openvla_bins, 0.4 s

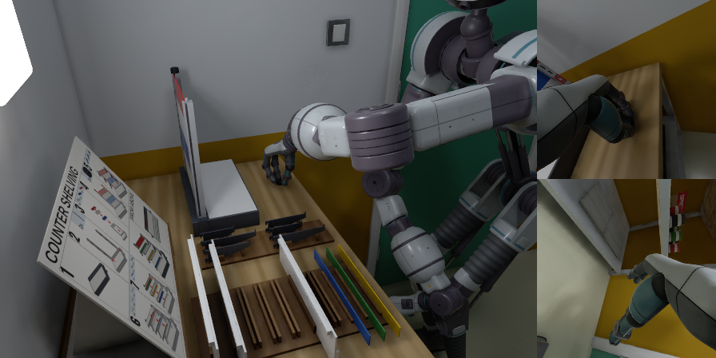R 463 485 1527, 1 32 95, -100 -1 1, 119, tips 21 -14 152, 30 130 154, 6 130 154. L 38 -3 1384, 1 87 50, 74 32 -59, 17, tips 21 -36 154, 34 -73 155, 9 -75 155. Base. Camera 1534, -3 -88 -48

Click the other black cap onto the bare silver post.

128 128 128 128 128 128 255 128 128 128 128 128 128 128 128 128 128 127 127 128 128 128 2 129 124 127 128 131 127 128 130 128 128 128 128
